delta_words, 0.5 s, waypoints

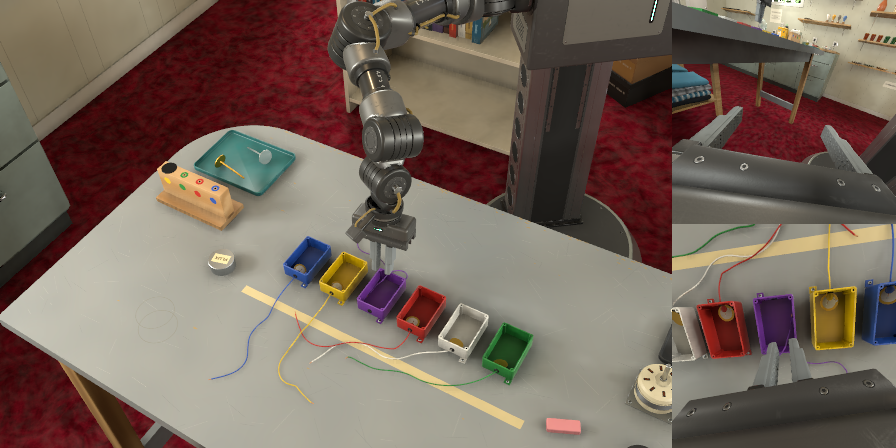R -6 1143 942, -7 99 -15, -90 1 44, 16. L 674 1318 1088, -99 13 7, 7 3 100, 110. Camera 2062, -6 73 68, 100 8 0

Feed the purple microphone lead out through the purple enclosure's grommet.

R right 12 down 1 away 50 tipaway 2 ccw 39 tipleft 8 L right 0
